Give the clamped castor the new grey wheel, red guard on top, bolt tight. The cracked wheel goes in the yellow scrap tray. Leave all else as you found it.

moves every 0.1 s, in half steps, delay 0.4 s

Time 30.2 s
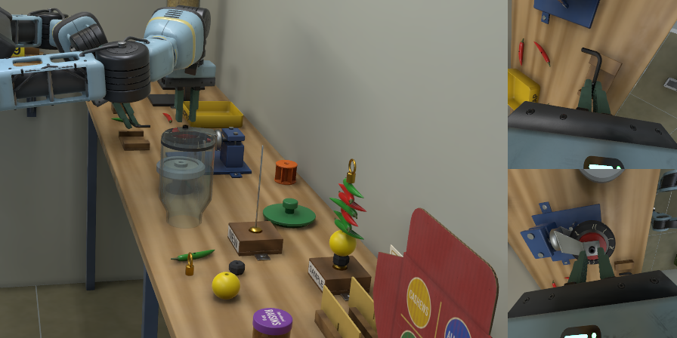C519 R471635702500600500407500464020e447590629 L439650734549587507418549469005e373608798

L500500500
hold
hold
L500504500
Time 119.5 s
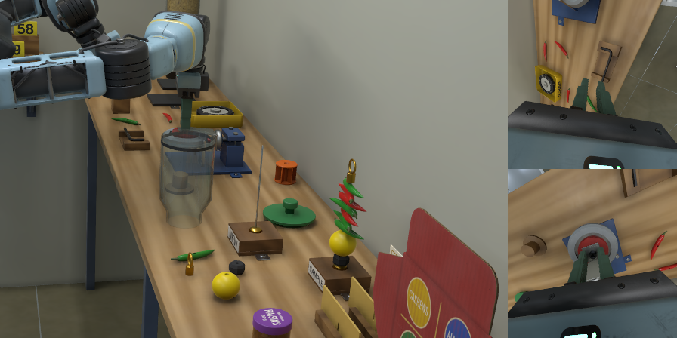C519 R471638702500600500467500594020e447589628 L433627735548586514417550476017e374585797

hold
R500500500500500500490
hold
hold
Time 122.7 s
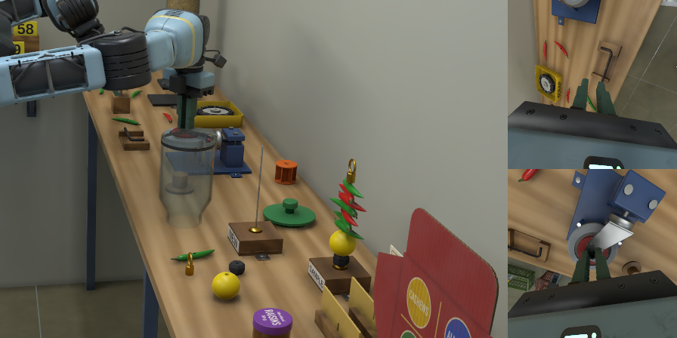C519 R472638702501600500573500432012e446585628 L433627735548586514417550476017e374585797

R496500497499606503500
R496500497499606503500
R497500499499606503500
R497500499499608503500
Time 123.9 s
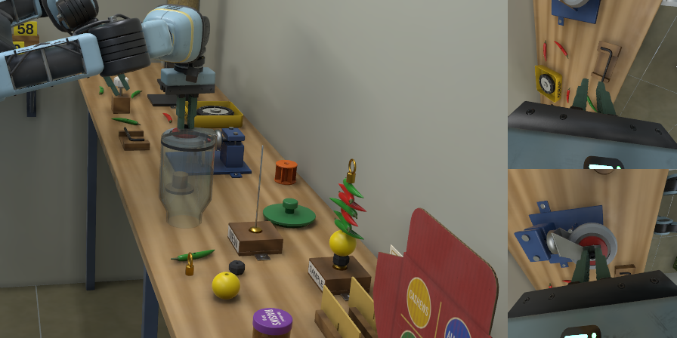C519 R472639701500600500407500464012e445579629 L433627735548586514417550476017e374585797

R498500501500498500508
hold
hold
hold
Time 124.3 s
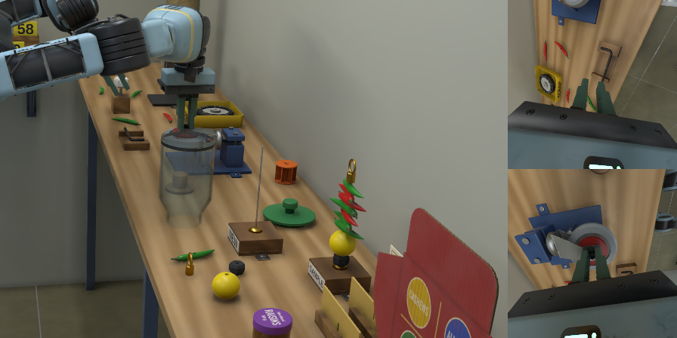C519 R472639701500600500406500465012e445579629 L433627735548586514417550476017e374585797

R502500499500494500500
R500500500500456500500
R500498500500414500500
R502500499501396497500
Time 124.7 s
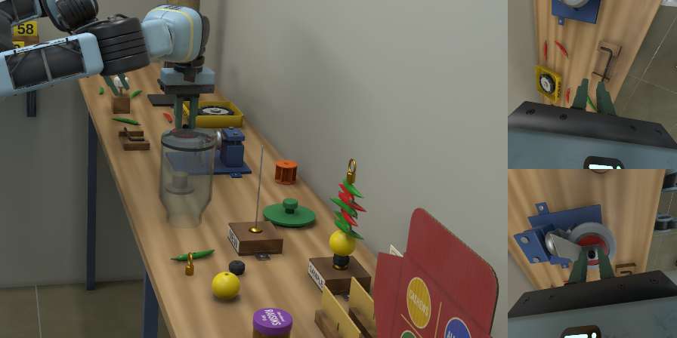C519 R471639702500600500407500464020e445579629 L433627735548586514417550476017e374585797

R502500499501394497500
R499500498499392498500
R500500500500392500500
R500502500500394500500
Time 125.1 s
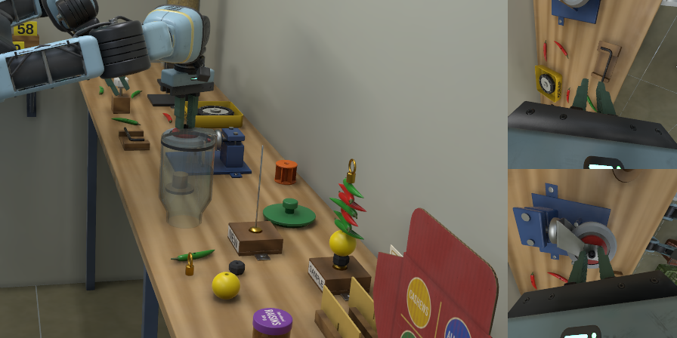C519 R471638702500600500445500416020e445581629 L433627735548586514417550476017e374585797

R500500500501394497500
R500500500501394497500
R500500500502392499500
R500500500500392500500
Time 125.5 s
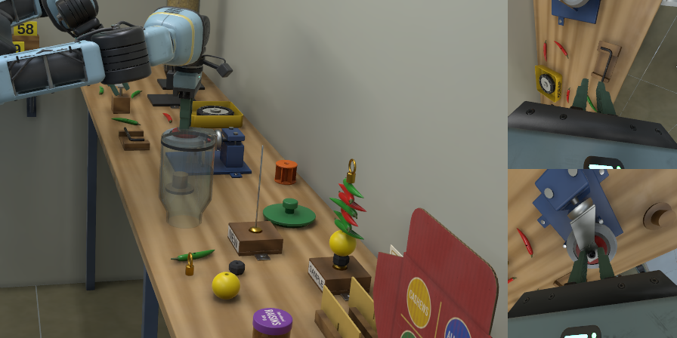C519 R471638702500600499513500401020e446583629 L433627735548586514417550476017e374585797

R500500500499394498500
R500500500501392497500e501500502
R500500500502392499500
R500500500500392500500
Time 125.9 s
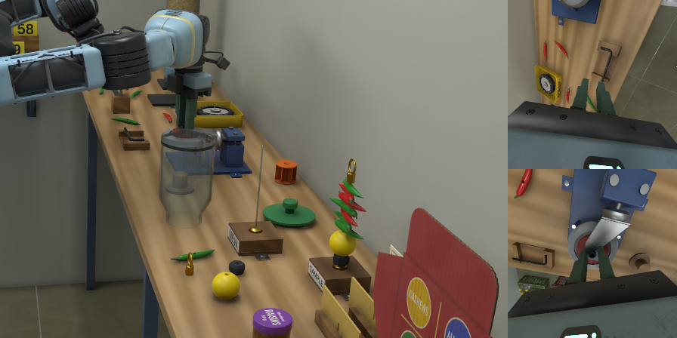C519 R471638702500600500581500441020e446585628 L433627735548586514417550476017e374585797

R500502500499394498500
R500500500501392497500
R500500500502392499500
R500500500500392500500
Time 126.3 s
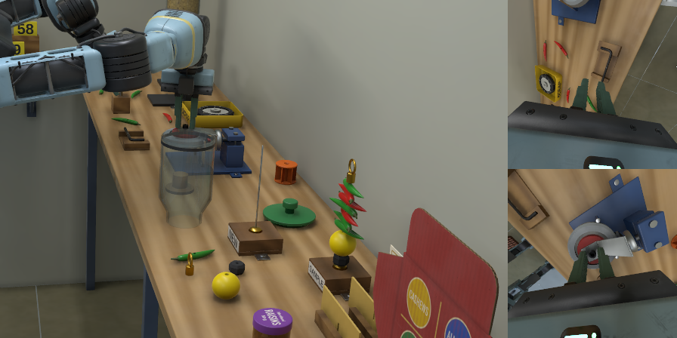C519 R471638702500600500598500518020e446586628 L433627735548586514417550476017e374585797

R500500500499394498500
R500500500501392497500
R500500500502392499500
R500500500500394500500e499498503
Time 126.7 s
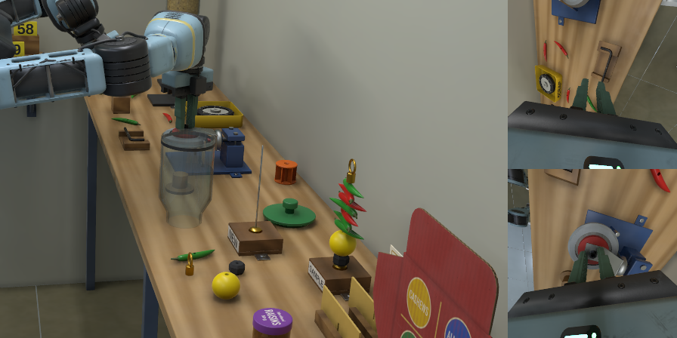C519 R471638702500600500554500584020e447588628 L433627735548586514417550476017e374585797

R500500500499392498500
R500500500501394497500
R499500498499402498500
R500500500500438500500
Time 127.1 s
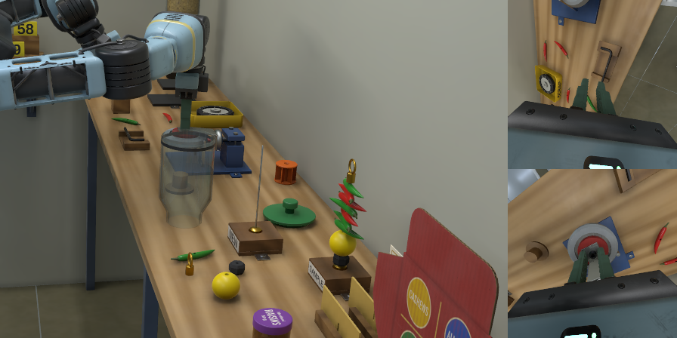C519 R471638702500600500467500594020e447589628 L433627735548586514417550476017e374585797

R500500500500478500500
hold
R500500500500500500490
hold
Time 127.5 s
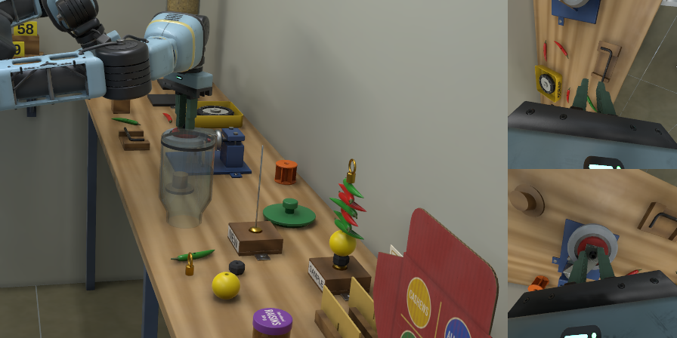C519 R471638702500600500421500561020e447589628 L433627735548586514417550476017e374585797

hold
R500500500500502500497
hold
R500500500500500500500
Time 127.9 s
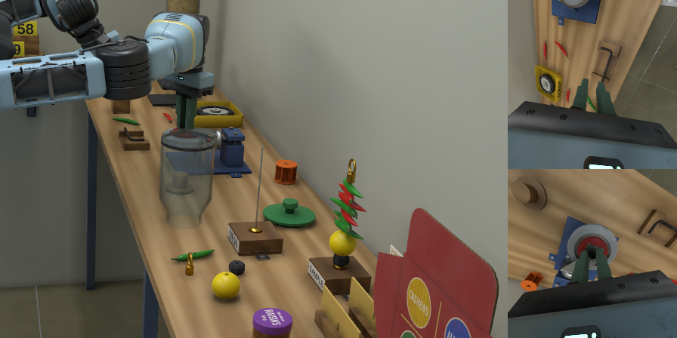C519 R471638702500600500420500560012e447589628 L433627735548586514417550476017e374585797

R500500500500506500500
R500500500500544500500
R500500500500586500500
R500500500500604500500
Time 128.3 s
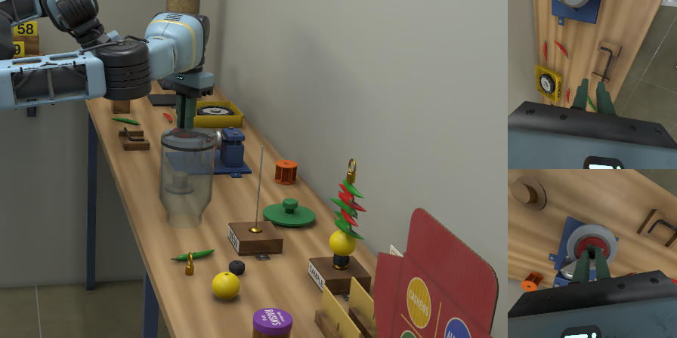C519 R471638702500600500421500561012e447589628 L433627735548586514417550476017e374585797

R502500499499606503500
R502500499499608503500
R502500499500608500500
R502500499500606500500e499488498
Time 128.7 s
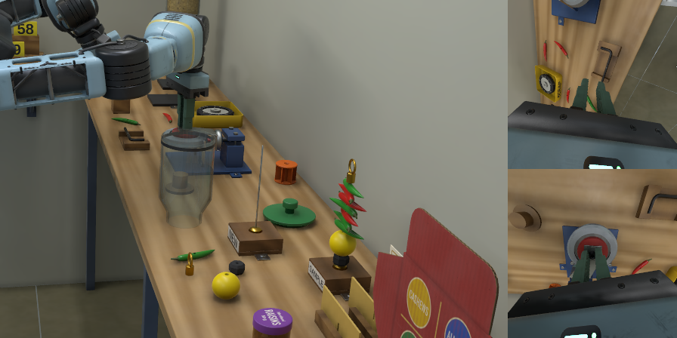C519 R471638702500600500472500596012e447589628 L433627735548586514417550476017e374585797

R501500497499606503500
R501500497499608503500
R501500497498608501500
R500500496498608501500
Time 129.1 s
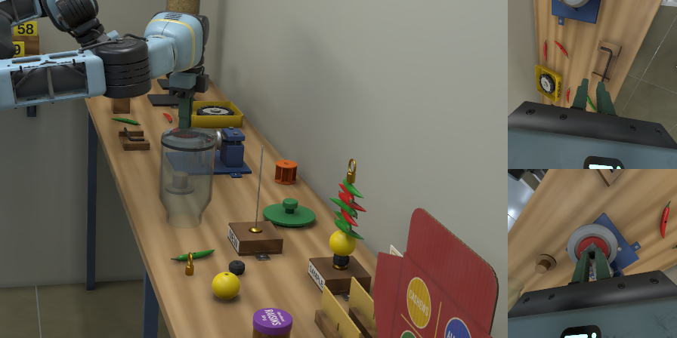C519 R471638702500600500550500587012e447588628 L433627735548586514417550476017e374585797

R500500496498608501500
R500500496499608503500
R500500496499608503500
R500500496499606503500
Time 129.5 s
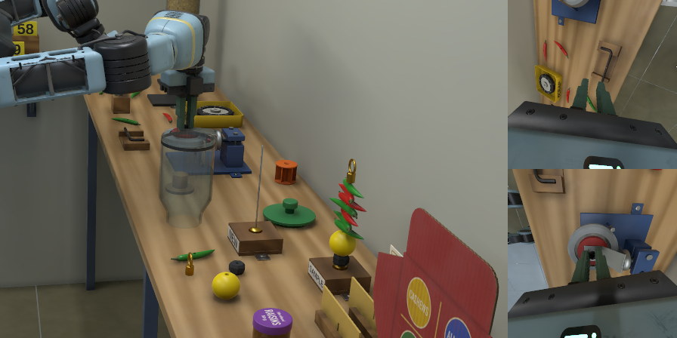C519 R471638702500600500594500533012e447587628 L433627735548586514417550476017e374585797

R498500496498606501500
R498500496496608502500e496486502 Le500502500
R498500496497608504500
R498500496499606503500
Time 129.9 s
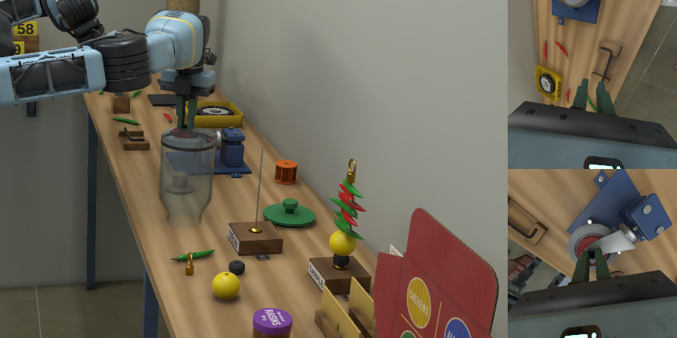C519 R472639702500600501589500454012e447586628 L433627735548586514417550476017e374585797

R496500497499606503500
R496500497499606503500
R496500497499606503500
R497500499499606503500
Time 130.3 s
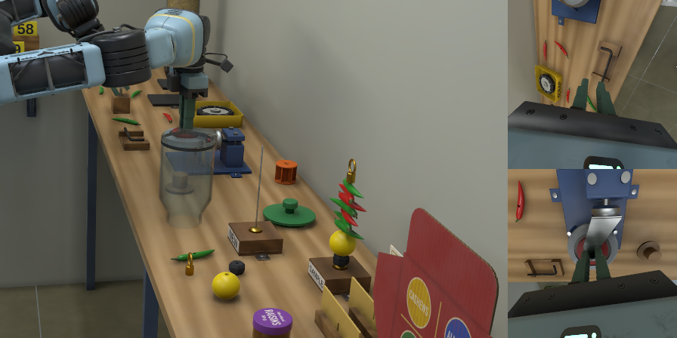C519 R472639702500600500527500404012e446583628 L433627735548586514417550476017e374585797

R497500499499606503500
R497500499499606503500e496484505
R497500499499598503500
R498500501499562503500
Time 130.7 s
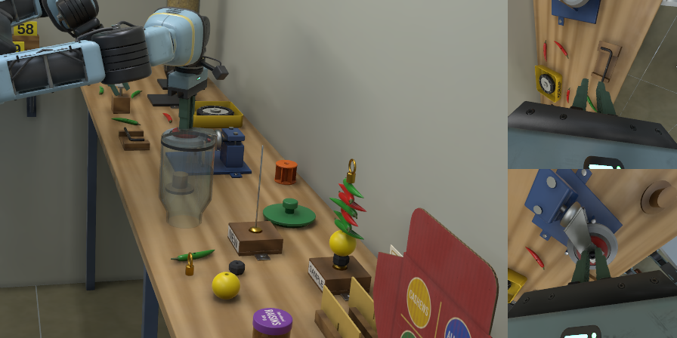C519 R472639702500600500449500414012e446582628 L433627735548586514417550476017e374585797

hold
hold
R498500501500500500500
hold
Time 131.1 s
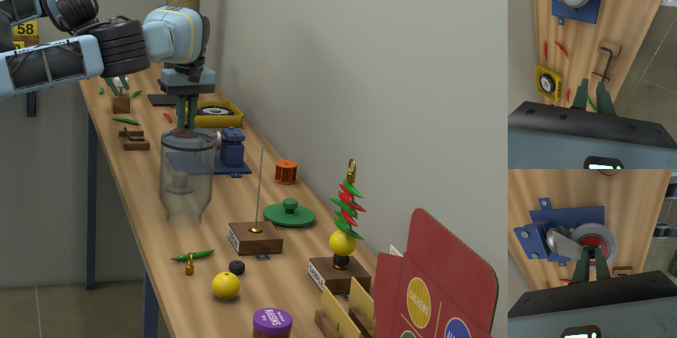C519 R472639701500600500407500464012e445580629 L433627735548586514417550476017e374585797

hold
R498500501500498500508
hold
hold
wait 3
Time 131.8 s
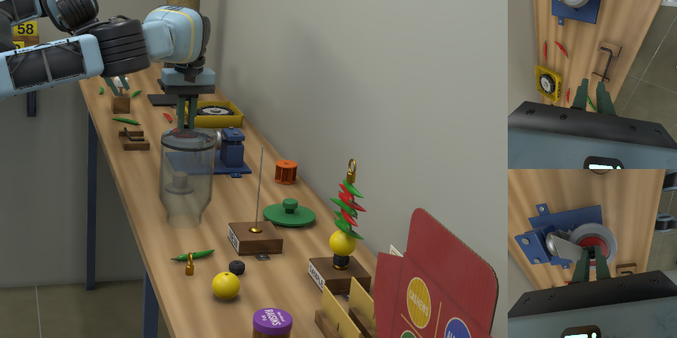C519 R472639701500600500406500465012e445579629 L433627735548586514417550476017e374585797

R500500500500494500500
R500500500500456500500
R500500500500414500500
R502500499502396499500
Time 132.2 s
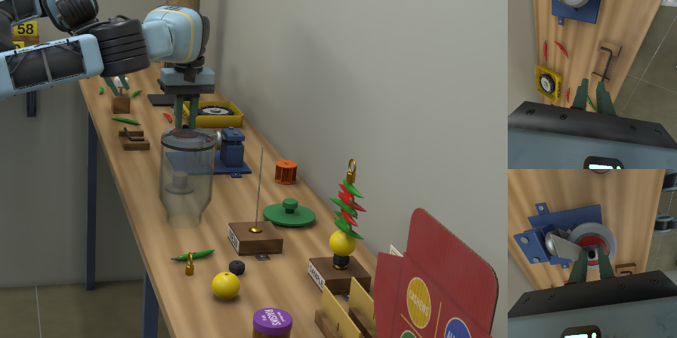C519 R471639702500600500407500464020e445579629 L433627735548586514417550476017e374585797

R502500499501394497500
R500500500501392497500
R500500500499392498500
R500500500499394498500
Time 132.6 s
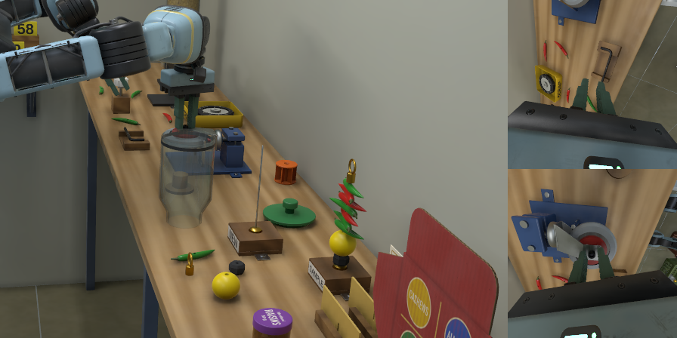C519 R471639702500600500437500422020e445581629 L433627735548586514417550476017e374585797

R500500500502392499500
R500500500502392499500
R499500498499392498500
R500500500499394498500
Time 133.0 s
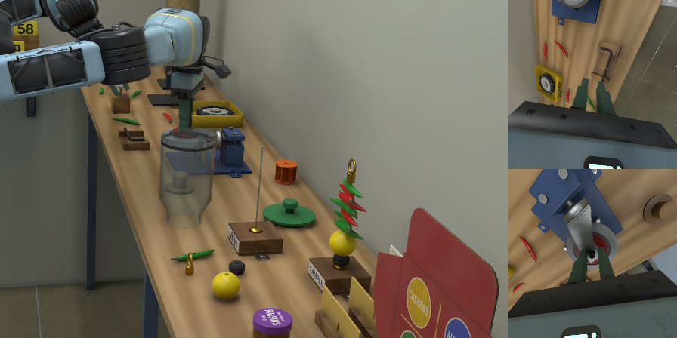C519 R471639702500600499503499400020e446583629 L433627735548586514417550476017e374585797

R500500500502392499500
R500500500502394499500e500500500
R500500500499394498500
R500500500501394497500
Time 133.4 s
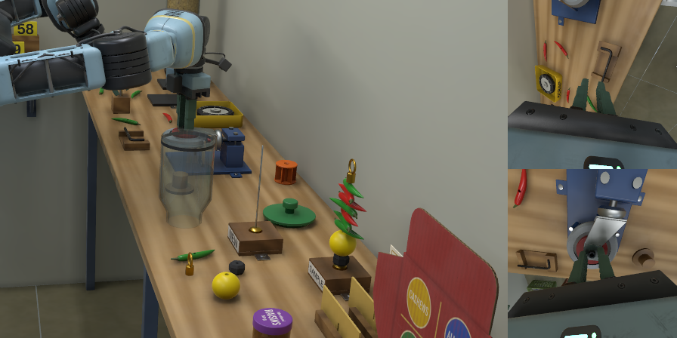C519 R471639701500600499575499434020e446585628 L433627735548586514417550476017e374585797

R500500500502392499500
R500500500500392500500
R500500500499394498500
R500500500501394497500
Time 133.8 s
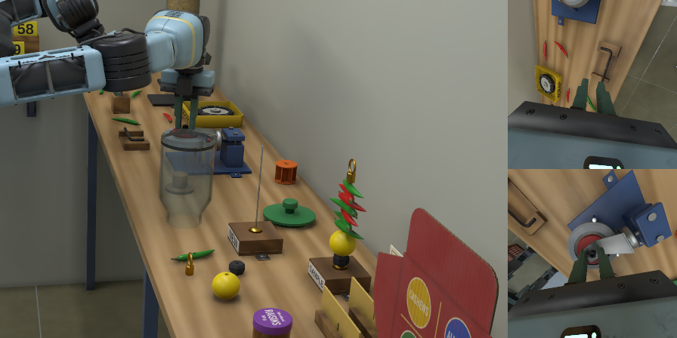C519 R471639702500600499600500508020e447586628 L433627735548586514417550476017e374586797

R500500500501392497500
R500500500500392500500
R500500500500392500500
R500500500499394498500
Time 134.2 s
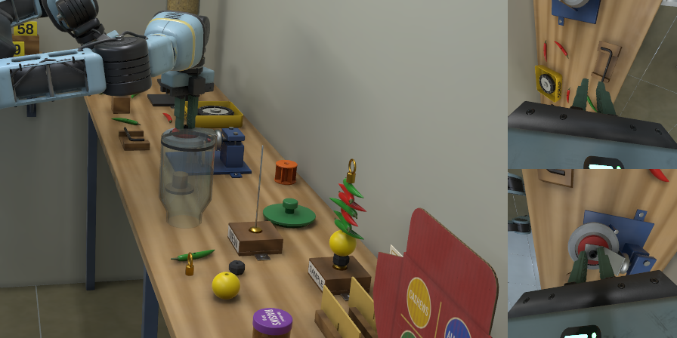C519 R471639702500600500563500578020e447588628 L433627735548586514417550476017e374586797

R500500500499394498500
R500500500502394499500e501496502
R500502500502400499500
R500500500499438498500
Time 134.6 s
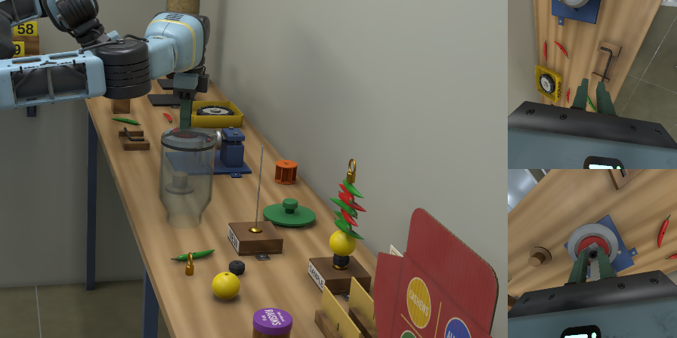C519 R471638702500600500476500597020e447589628 L433627735548586514417550476017e374586797

hold
R500500500500498500500
R502500499500500500490
hold
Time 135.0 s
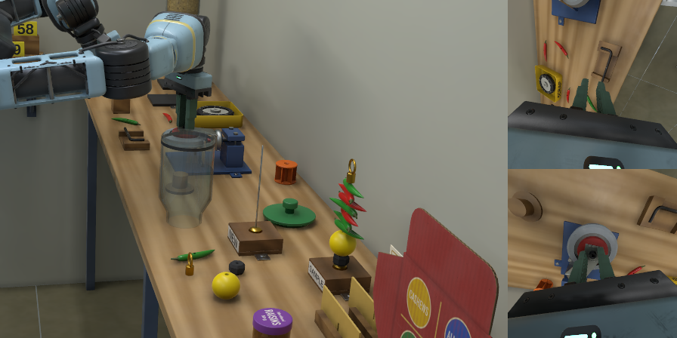C519 R471639702500600500421500562020e447589628 L433627735548586514417550476017e374585797

hold
R500500500500502500497
hold
R500500500500500500497
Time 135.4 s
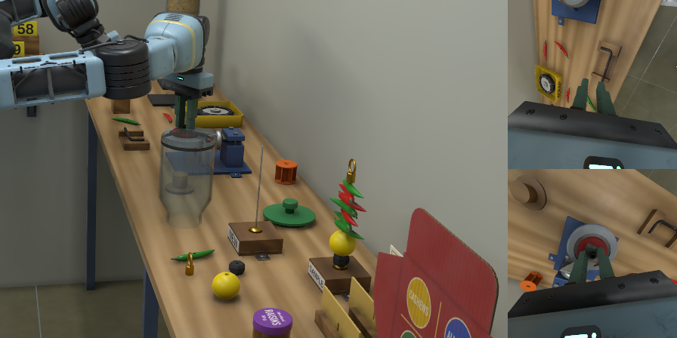C519 R471639702500600499420500560012e447589628 L433627735548586514417550476017e374585797

R500500500500506500500
R500500500500544500500
R500500500500586500500
R500500500501604502500
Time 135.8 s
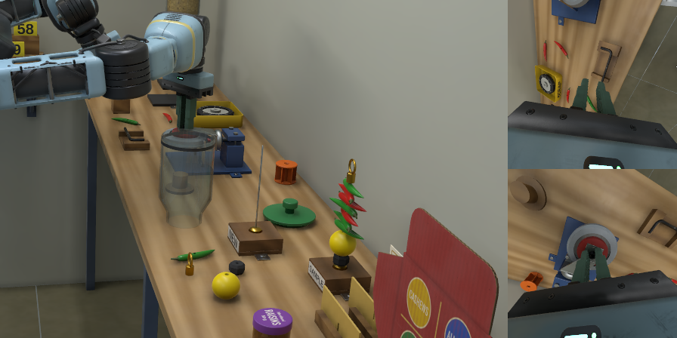C519 R471639702500600499421500561012e447589628 L433627735548586514417550476017e374585797

R500500500501608502500
R502500499499608503500
R501500497498606501500
R501500497500606500500
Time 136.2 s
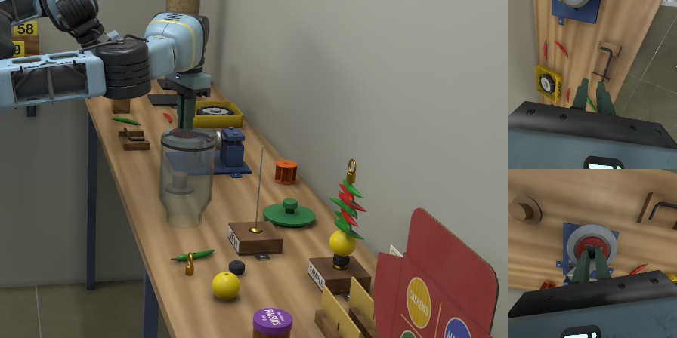C519 R471639702500600500453500588012e447589628 L433627735548586514417550476017e374585797

R501500497501606502500
R501500497499608503500
R501500497498608501500
R501500497498608501500e500488500
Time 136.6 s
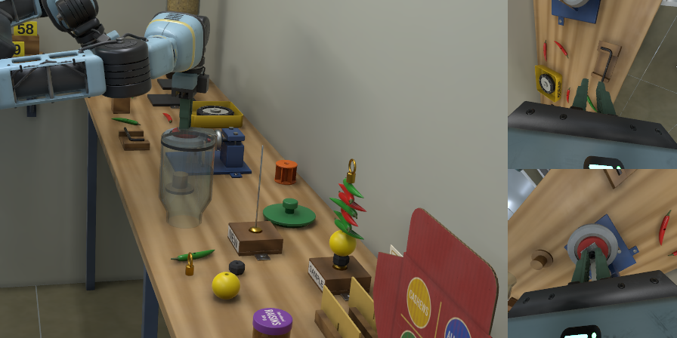C519 R471639702500600500532500595012e447588628 L433627735548586514417550476017e374585797

R500498496499608503500
R500498496499606503500
R500498496498606501500
R498498496498608501500
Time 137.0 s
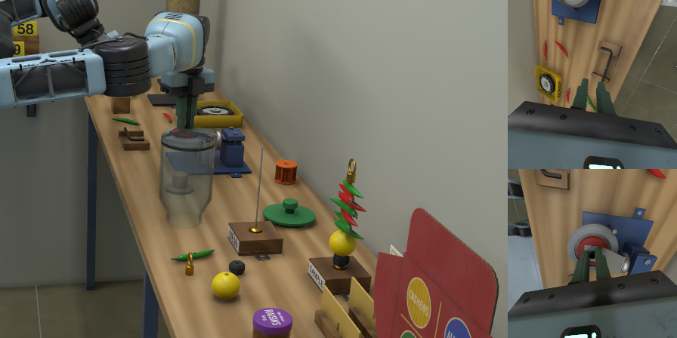C519 R471639702500600500595500532012e447587628 L433627735548586514417550476017e374586797

R498498496499608503500
R498498496499606503500
R498498496497606504500
R498498496497606504500e496486500
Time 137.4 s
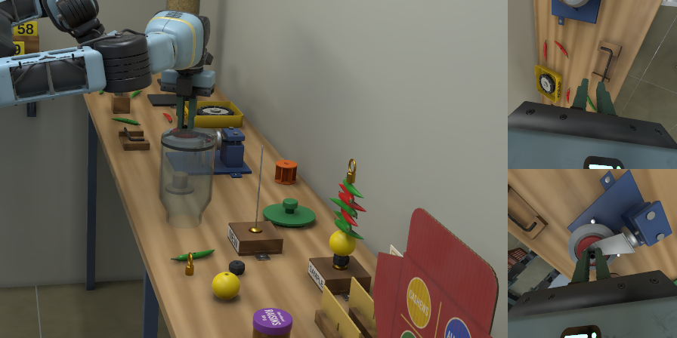C519 R472639702500600500593500463012e446586628 L433627735548586514417550476017e374586797

R498498496498606501500
R499498498498606501500
R500498500499608503500
R500500500500490500500
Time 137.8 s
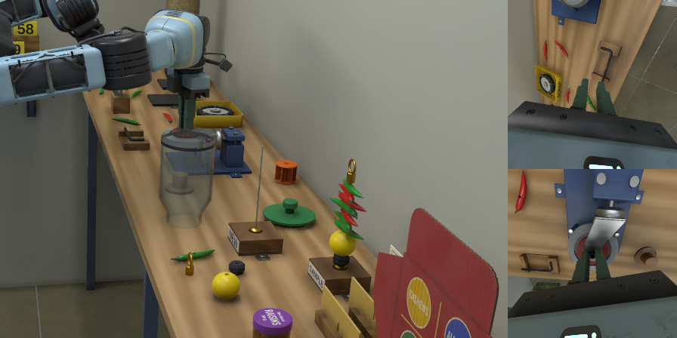C519 R472639702500600500537500407012e446584628 L433627735548586514417550476017e374586797

hold
hold
hold
hold
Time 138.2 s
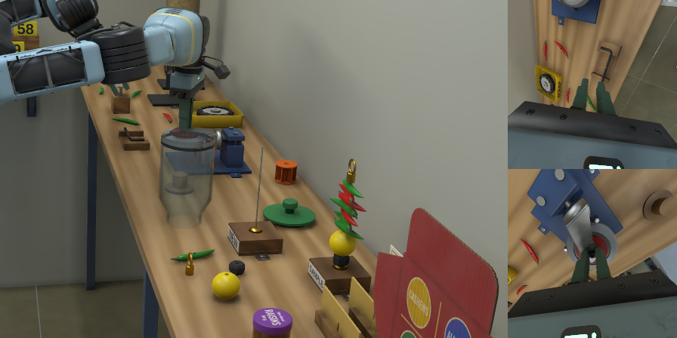C519 R471639702500600500480500402013e446583628 L433627735548586514417550476017e374586797

R500500500500500500510
R500500500500500500508
hold
hold
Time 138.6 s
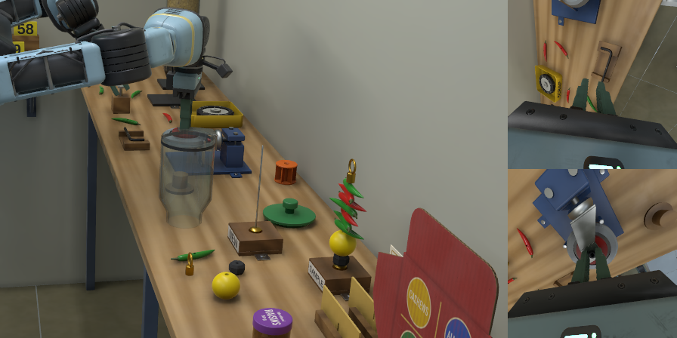C519 R471639702500600500493500400012e446583628 L433627735548586514417550476017e374586797

hold
R500492500
R500484500
R500482500
R500484500
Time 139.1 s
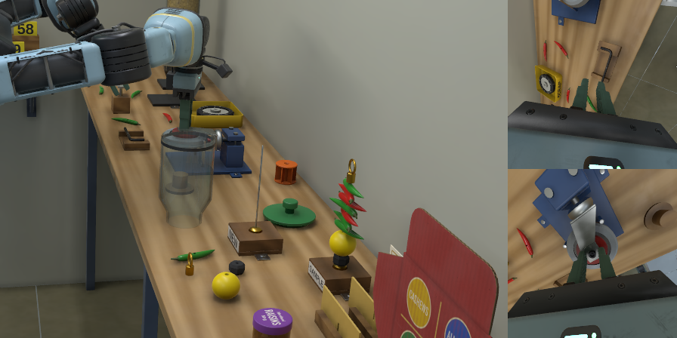C519 R471639702500600500493500400020e446583628 L433627735548586514417550476017e374586797

R500490500
hold
hold
hold
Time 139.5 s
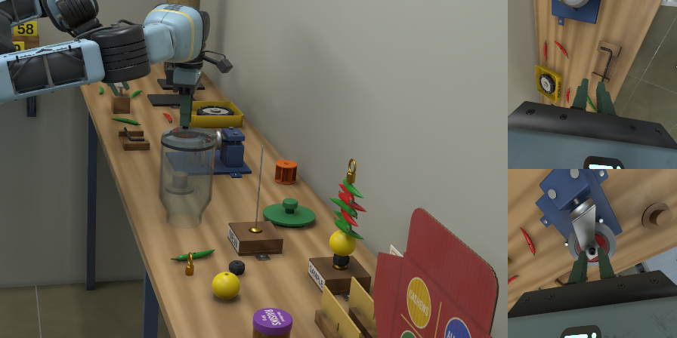C519 R471635702500600500493500400020e445581629 L433627735548586514417550476017e374586797

L500504500
L499512498e506518499
L498522496500502500500e510534501
L496530497e507546501
L495534498500502500500e505556502
L494536497e506562499
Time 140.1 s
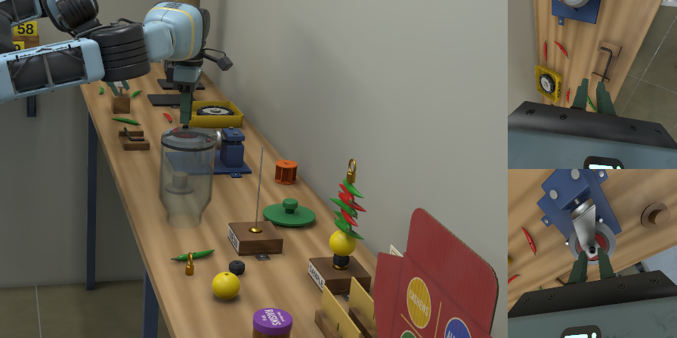C519 R471635702500600500493500400020e445581629 L433628735548586514417550476017e374587797

L494536497e506560494
L493534499e499554498
L494526501500498500500e497546499
L494520501e497536499
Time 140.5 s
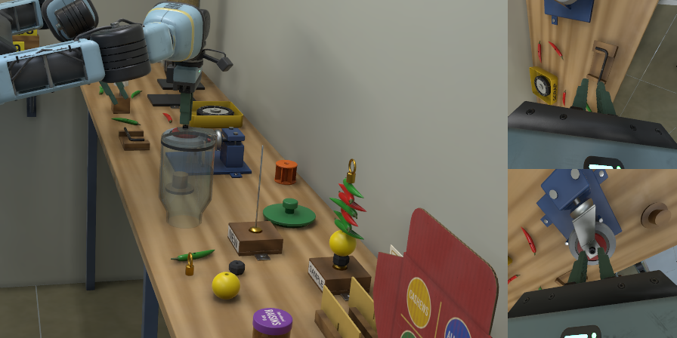C519 R471635702500600500493500400020e445581629 L432635734548587513417550477017e376599798

L496512500e500520496
hold
hold
hold
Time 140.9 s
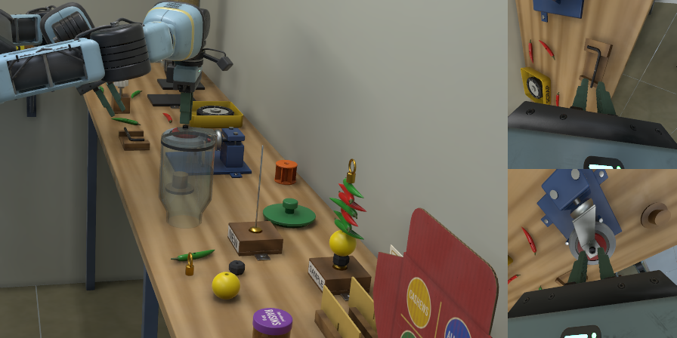C519 R471635702500600500493500400020e445581629 L431642734548587513417550476017e375609797

R502486495503520505500 L508514502
R502474487508540511500 L515528503
R505466484510552515500 L519536506
R505464484510554515500 L519538506
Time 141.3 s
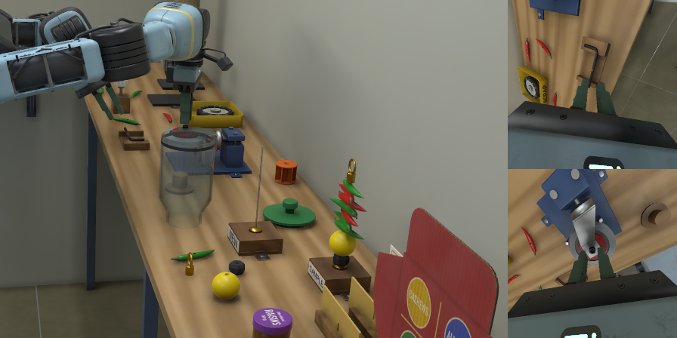C519 R471635702500600500491500400020e445581629 L430643734548587514417550476017e375610797

R505462484510556515500 L520538507
R505464484511556517500 L519536506500500500497
R506464485511554517500 L514528504
R506462485510554515500 L511520503499500498485
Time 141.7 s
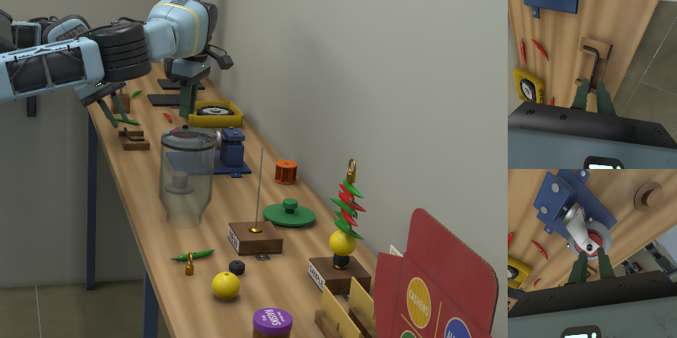C519 R472628699492599508459504409020e447579623 L434650735548587514417550476017e375614797

R506464485510554515500 L506510503
R506466485510552515500 L501508502
R508472489509542513500
R507480492508530510500e498486476
